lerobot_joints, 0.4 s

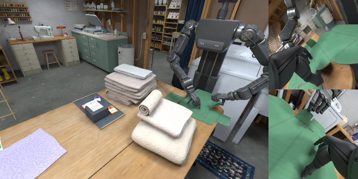R joints 31 10 -75 71 57 -40 -38, 375 95 11, 1 2 -100, 8 100 2, 62, tips 11 -12 102, 13 87 104, 5 37 62, -8 34 55, -18 33 50. L joints -15 49 -22 100 95 -56 -92, 276 215 56, 1 -22 -98, -4 98 -22, 27, tips 17 -10 91, 14 -63 91, 5 -37 63, -8 -34 55, -18 -33 50. Torso joints 845. Base. Camera 1342 330 654, -63 -59 -51, -70 71 3
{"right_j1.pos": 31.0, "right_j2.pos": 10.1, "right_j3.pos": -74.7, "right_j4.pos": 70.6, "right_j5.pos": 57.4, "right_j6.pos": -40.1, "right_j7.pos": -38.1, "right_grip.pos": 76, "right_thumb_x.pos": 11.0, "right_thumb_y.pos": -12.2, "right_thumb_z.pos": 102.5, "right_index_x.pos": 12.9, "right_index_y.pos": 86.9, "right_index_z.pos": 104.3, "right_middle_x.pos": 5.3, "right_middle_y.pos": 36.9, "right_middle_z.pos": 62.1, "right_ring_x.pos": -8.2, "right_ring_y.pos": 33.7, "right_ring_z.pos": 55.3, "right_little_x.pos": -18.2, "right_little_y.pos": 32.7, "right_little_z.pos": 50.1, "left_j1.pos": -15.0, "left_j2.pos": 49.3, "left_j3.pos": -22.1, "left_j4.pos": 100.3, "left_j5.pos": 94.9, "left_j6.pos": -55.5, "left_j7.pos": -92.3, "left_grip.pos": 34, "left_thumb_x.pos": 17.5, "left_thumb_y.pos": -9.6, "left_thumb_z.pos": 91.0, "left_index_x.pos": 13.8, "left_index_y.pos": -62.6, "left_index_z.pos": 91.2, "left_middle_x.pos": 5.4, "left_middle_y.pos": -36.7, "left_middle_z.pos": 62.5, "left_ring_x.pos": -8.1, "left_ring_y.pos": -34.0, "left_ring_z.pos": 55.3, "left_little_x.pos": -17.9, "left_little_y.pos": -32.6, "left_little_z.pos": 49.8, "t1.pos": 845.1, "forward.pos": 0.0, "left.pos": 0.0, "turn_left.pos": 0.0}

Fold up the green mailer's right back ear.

{"right_j1.pos": 31.0, "right_j2.pos": 9.1, "right_j3.pos": -75.2, "right_j4.pos": 68.4, "right_j5.pos": 57.2, "right_j6.pos": -40.1, "right_j7.pos": -38.4, "right_grip.pos": 58, "right_thumb_x.pos": 14.0, "right_thumb_y.pos": 3.8, "right_thumb_z.pos": 106.5, "right_index_x.pos": 14.5, "right_index_y.pos": 75.4, "right_index_z.pos": 106.7, "right_middle_x.pos": 5.3, "right_middle_y.pos": 36.9, "right_middle_z.pos": 62.2, "right_ring_x.pos": -8.3, "right_ring_y.pos": 33.8, "right_ring_z.pos": 55.5, "right_little_x.pos": -18.0, "right_little_y.pos": 32.8, "right_little_z.pos": 50.1, "left_j1.pos": -11.8, "left_j2.pos": 44.0, "left_j3.pos": -27.8, "left_j4.pos": 101.0, "left_j5.pos": 88.2, "left_j6.pos": -53.0, "left_j7.pos": -86.8, "left_grip.pos": 30, "left_thumb_x.pos": 15.4, "left_thumb_y.pos": -13.3, "left_thumb_z.pos": 90.5, "left_index_x.pos": 13.7, "left_index_y.pos": -62.8, "left_index_z.pos": 91.3, "left_middle_x.pos": 5.4, "left_middle_y.pos": -36.7, "left_middle_z.pos": 62.6, "left_ring_x.pos": -8.1, "left_ring_y.pos": -34.1, "left_ring_z.pos": 55.0, "left_little_x.pos": -18.1, "left_little_y.pos": -33.1, "left_little_z.pos": 49.4, "t1.pos": 843.2, "forward.pos": 0.0, "left.pos": 0.0, "turn_left.pos": 0.0}
